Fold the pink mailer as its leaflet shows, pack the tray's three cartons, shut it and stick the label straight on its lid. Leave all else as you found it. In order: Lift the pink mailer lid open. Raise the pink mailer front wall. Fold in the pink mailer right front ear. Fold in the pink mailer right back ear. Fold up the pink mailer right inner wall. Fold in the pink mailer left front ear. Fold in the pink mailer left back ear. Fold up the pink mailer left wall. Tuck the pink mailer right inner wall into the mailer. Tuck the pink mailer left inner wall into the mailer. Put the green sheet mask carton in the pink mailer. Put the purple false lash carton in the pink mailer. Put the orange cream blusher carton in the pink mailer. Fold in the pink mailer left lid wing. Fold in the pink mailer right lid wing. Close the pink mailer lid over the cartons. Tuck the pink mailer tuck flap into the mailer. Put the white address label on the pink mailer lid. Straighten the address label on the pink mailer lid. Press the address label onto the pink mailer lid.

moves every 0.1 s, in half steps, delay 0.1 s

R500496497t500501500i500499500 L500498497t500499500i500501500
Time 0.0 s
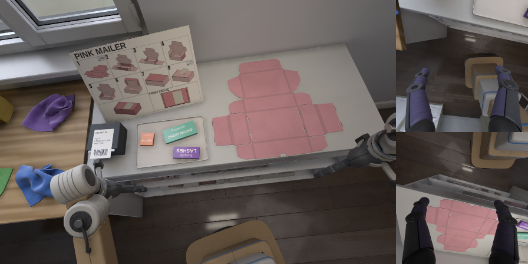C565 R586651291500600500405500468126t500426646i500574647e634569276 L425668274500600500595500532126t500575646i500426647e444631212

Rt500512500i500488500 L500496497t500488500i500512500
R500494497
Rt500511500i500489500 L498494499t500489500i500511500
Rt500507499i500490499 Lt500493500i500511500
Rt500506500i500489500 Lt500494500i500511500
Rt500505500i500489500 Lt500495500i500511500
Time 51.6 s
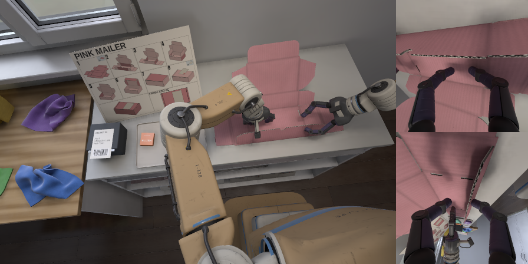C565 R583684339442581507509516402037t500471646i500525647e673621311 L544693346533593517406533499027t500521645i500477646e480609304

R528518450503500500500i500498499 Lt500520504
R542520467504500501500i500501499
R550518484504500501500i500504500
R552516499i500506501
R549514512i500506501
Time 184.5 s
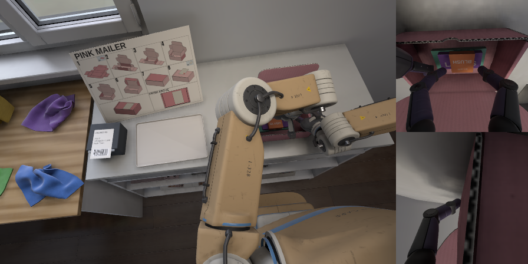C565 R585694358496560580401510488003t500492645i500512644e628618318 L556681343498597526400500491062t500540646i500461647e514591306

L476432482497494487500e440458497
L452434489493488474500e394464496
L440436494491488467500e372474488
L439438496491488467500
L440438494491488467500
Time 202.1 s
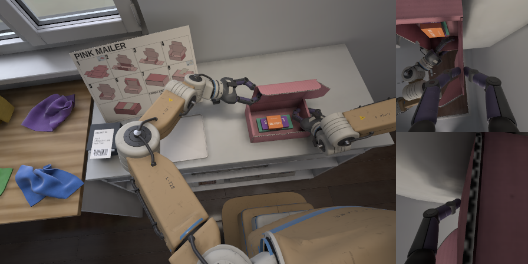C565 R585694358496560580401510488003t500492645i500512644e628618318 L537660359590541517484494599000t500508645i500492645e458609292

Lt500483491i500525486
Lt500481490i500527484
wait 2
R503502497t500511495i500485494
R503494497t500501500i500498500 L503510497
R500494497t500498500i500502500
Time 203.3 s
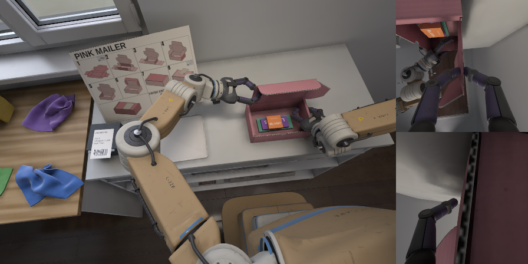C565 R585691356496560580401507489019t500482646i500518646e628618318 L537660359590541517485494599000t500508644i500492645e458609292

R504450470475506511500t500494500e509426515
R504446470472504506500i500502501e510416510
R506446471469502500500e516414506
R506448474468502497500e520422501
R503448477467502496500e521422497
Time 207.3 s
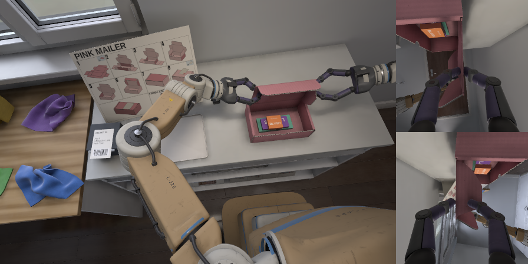C565 R585659360410542505497505400024t500478646i500519645e680607310 L537660359590541517485493599000t500508644i500492645e458609292

R470500511507496501500t500504500i500497501
R484496500513492500500t500505500i500500501
R495496496510494500500i500498500
Rt500505498i500491497
hold
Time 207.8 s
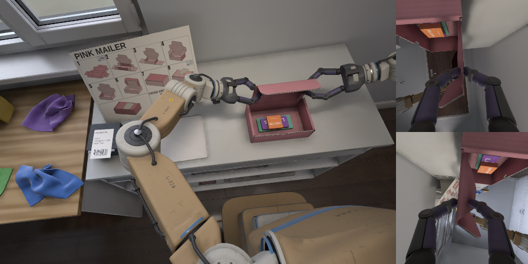C565 R580660361409542503501511401020t500484646i500520647e675608312 L537660359590541517485493599000t500508644i500492645e458609292

hold
Rt500505498i500492497
Rt500505498i500492497 L501510496
Rt500506498i500491497
Rt500507498i500491497
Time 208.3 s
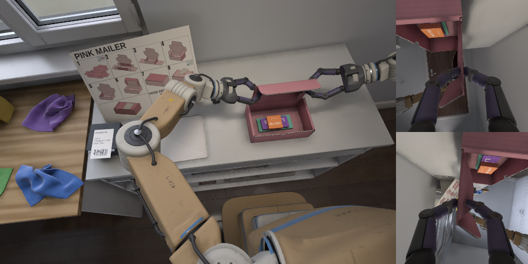C565 R580660361409542503501511401012t500486645i500514645e675608313 L537660359590541517485493599000t500508644i500492645e458609292

Rt500508498i500490497
Rt500509497i500490496
Rt500509497
R501498496t500509497i500491497
R501498493t500511495i500488495
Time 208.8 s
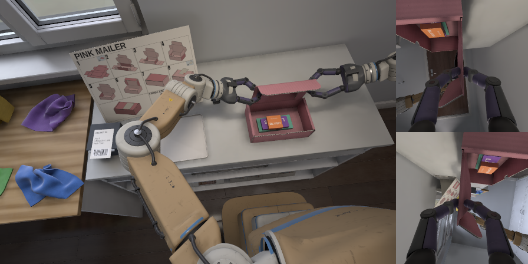C565 R580660362409542504501511401006t500488645i500511644e675608313 L537660359590541516485494599000t500507644i500492645e458609292

R502498488t500512495i500487495
Rt500514494i500486494
Ri500485494
Rt500514493i500484493
Rt500514493i500483492
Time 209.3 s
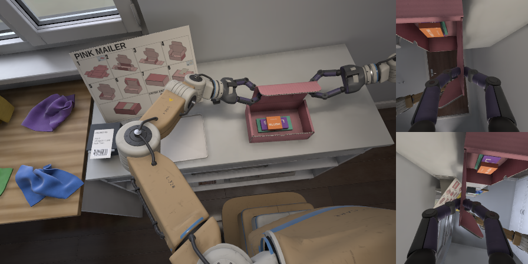C565 R580660360409542504501511401000t500492644i500507644e676608312 L537660359590541516485494599000t500507644i500492645e458609292

Rt500515493i500482491
Rt500516492i500481490
Rt500517491i500480489
Rt500518491i500479489
Rt500519490i500478488
Ri500477487
hold
R502498494503500500500 L500510497500500503500
R503500484514500501500 L500506490513506503500
R504500473527498502500 L500504482526512503500
R507504467534494500500 L500506474535512505500
R507506467535492498500 L500508472536508506500
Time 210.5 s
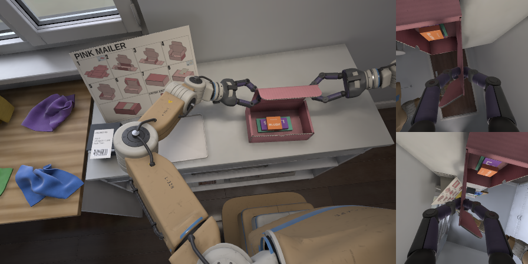C565 R580660357409540508502524403000t500492644i500508644e679608310 L537661356590540516491481598000t500508644i500492645e457609291

R505510468535494498500 L500512469537508505500
R504514470534494500500 L500514469537508505500
R506516471535494498500 L500518469536506506500
R506518471535494498500 L501520470538506508500
R505522475534494497500 L502522473538506508500
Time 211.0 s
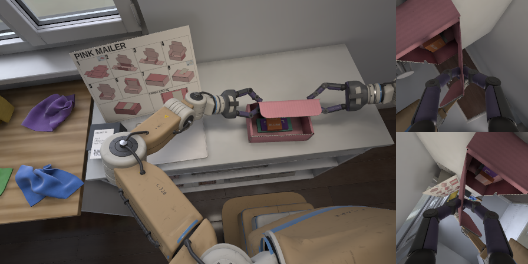C565 R580663350409538515508554416000t500492644i500508645e684610307 L538663349590538523499448586000t500508644i500492645e451609286

R506522477537494496500e505510494 L500526474538506508500
R505524478537494496500 L500526474538506508500
R504522480534496497500 L499524476535504508500
R504514485521498497500 L500516484522502505500
Rt500518489i500475486
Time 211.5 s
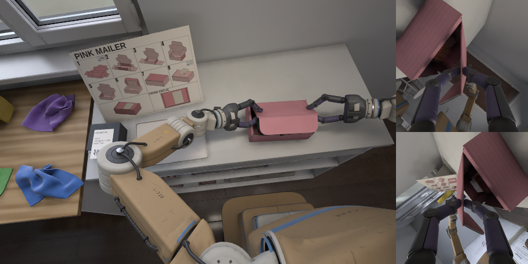C565 R581669344409535522514577438000t500493644i500508645e687613304 L538669343589535531508423564000t500507644i500492645e448613281

L498502496502500501500
hold
Rt500514493i500480490
Rt500505498i500493497
Rt500499500i500501500
Rt500497500i500503500
Rt500495500i500504500
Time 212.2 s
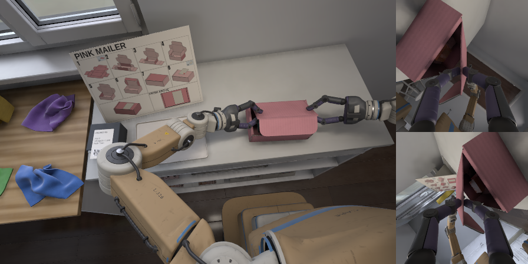C565 R581669344409535522514577438003t500491644i500510646e687613304 L538669343588535531508423563000t500507644i500492645e447613281

hold
hold
Ri500499499
hold
hold
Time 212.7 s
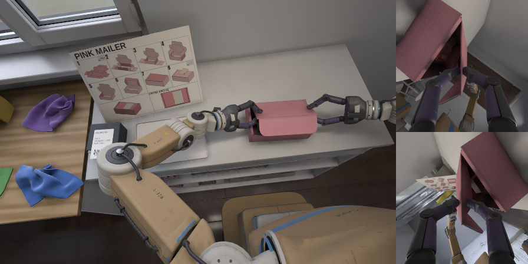C565 R582669344409535522515577438011t500487644i500515646e687613304 L538669343588535531508423563000t500507644i500492645e447613281

R504494495500502500500t500497500i500501499
R531482484496510502500t500495501i500503500
R556468473490518500500t500491501i500507500
R544454466483524496500t500492501i500508501
R512444466478524495500t500493501
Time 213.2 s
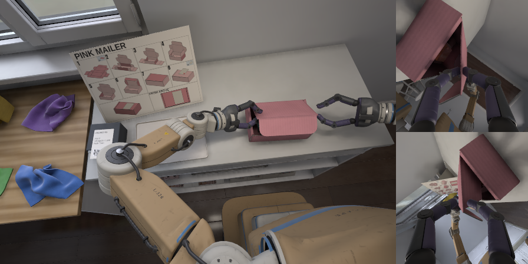C565 R589665341412537529509574433022t500481645i500519646e693611298 L538669343588535531508423563000t500507644i500492645e447613281

R474448468478520492500
R443462471479514491500e460462545
R419480472484510492500e428472568
R407498475485508493500e406480576
R398506479485506493500 Lt500483490i500528483
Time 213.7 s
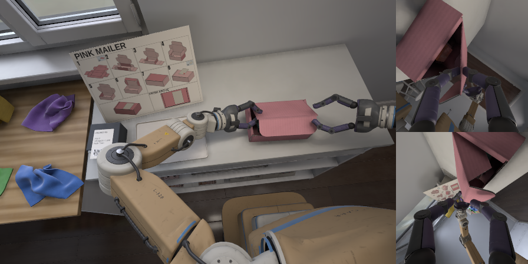C565 R577656333420548534502560420032t500476646i500524646e689602303 L538670343588535531508423563000t500507644i500492645e447613281

R400510483488504493500
R408520489492502494500 L500500500499504504500
R426528499 L499500502499506507500
R454534509e446526515 L499500502500506510500
R478534518504500501500e472530506 L499500502500508510500
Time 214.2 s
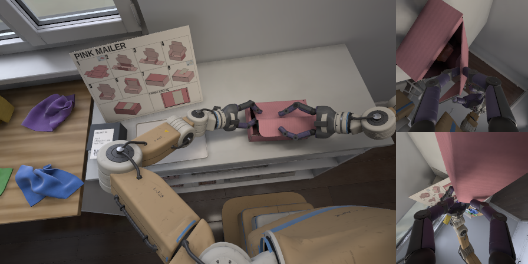C565 R553662331423555532502553415032t500476646i500524646e661602318 L538670343588537529512423563000t500507644i500492645e448612282

R494532526507500501500e490534500 L502498501500508510500t500486493i500525486
R498530527510502500500e496532499 L502496501501508511500t500492497i500517492
R501524514514502501500e497532497 L503500497505506509500t500494498i500515493
R503516503517500501500i500499501 L502504494508504509500t500495499i500513494
R504512495516500500500 L503506490509504508500t500492497i500517492
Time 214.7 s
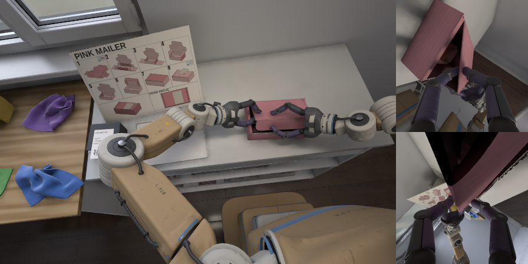C565 R550670336423552537502560420033t500476646i500526646e657610319 L537671343586545524523424560000t500508644i500491646e450608285

R504512495516500500500i500497500 L503506490511504506500t500493497i500515493
R502512494517500501500 L502508491512502507500t500492496i500517491
R502512494517502501500 L502508491512500507500t500490495i500520489e502498501
R502512491517502501500i500496499 L502508491513500506500t500488494i500523487e502500501
R504510493514500501500 L502508491512502505500t500486493i500526485e502502501
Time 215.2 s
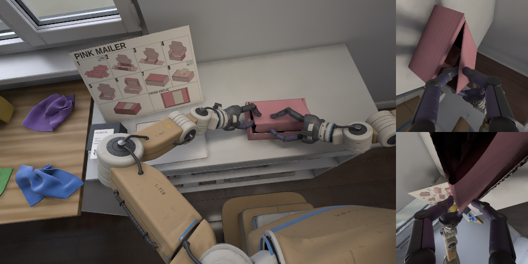C565 R551673335423546544502571429034t500476646i500526647e657617318 L537674342584547528529419551000t500508644i500491646e449608284

R504506495509500502500i500495499 Lt500484492i500528482
Lt500483491i500529481
L501498496502500501500
Ri500495499
hold
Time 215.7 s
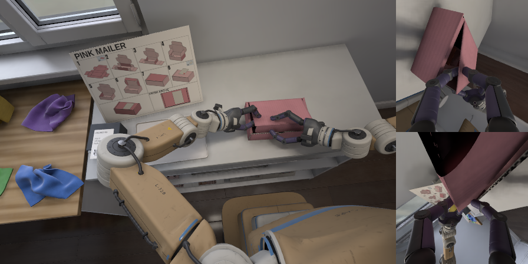C565 R551675334422543546501574433033t500476646i500525647e657621316 L537675342583547530530417547000t500507644i500492646e449608284

Rt500497500i500497499 Lt500487494i500523487
R501498498498502499500 Lt500496498i500508496
R501498496494502498500t500495500i500500499 Lt500501500i500499500
R501498493491502498500i500502499 Lt500503500i500497500
R501498493491502498500t500495500i500505500 L500496497t500501500i500500499
R502498491490502500500i500506500 L487488494t500502500i500499499
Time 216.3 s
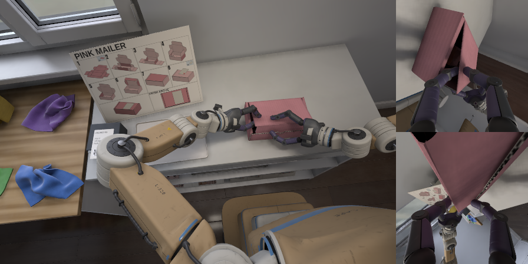C565 R551675333424546545501571429039t500471646i500526646e657620317 L537675341583548529530417548006t500510644i500487647e449608284

R503498490490500500500t500497500i500506501 L472478490t500506500i500496499
R502498491491500498500t500498500 L465472489t500508500i500495499
R501498493490502497500i500503500 L463470488t500508501i500493500
R500502490483502496500 L457474483503498500500i500495500
R500508490474502494500i500501500 L447472477507492498500t500502501i500498501
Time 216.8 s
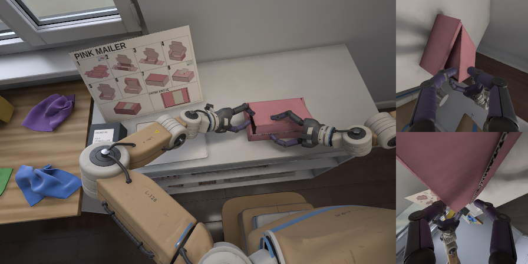C565 R551675331425552541501564423051t500465646i500532647e656617318 L529669339583547530530417547021t500519645i500481646e444604279

R499512492472504493500t500503499 L436474468511486493500e454514421
R500512490472504493500 L427472463516482493500
R501512493475502495500t500503500 L424474461519482492500
R502514494478500498500t500503500 L430476463516482493500
R504514495480500499500t500503500 L459486477509488495500
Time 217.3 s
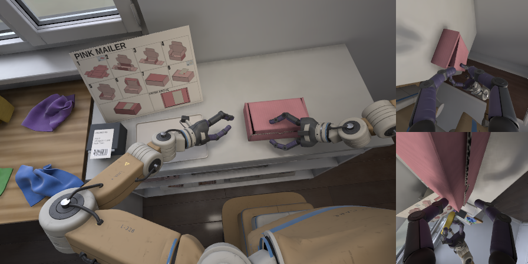C565 R551679329429563530501544410051t500465646i500533647e653613319 L509662331579538548519410540023t500520646i500480647e432605255

R504514495483500499500t500503500e493494502 L486492491
R503508497490500500500t500503500e493494502
Rt500503500e497500500
hold
hold
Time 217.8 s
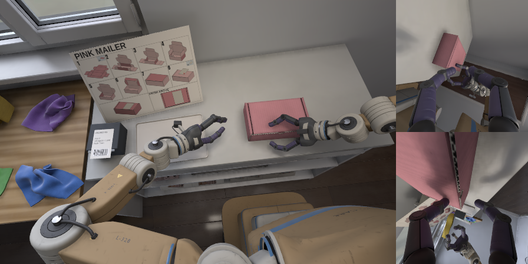C565 R551682329429566523501534406050t500467646i500533647e653612319 L505661329578535552516409538023t500520646i500480647e430606248

R503498497
R503502497
hold
R501502498
R501502498
R501502498
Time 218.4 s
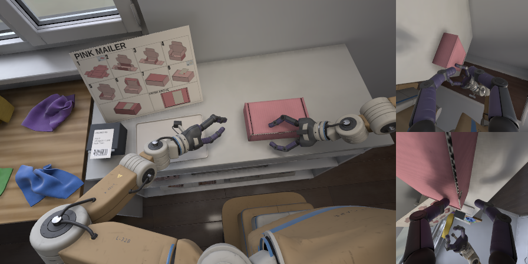C565 R551683329429566523501535406049t500467646i500533647e653613319 L505661329578535552516409538023t500520646i500480647e430606248

Rt500501499
hold
hold
R501482498
R506464499t500500501i500499500
R519438505t500503500i500493499
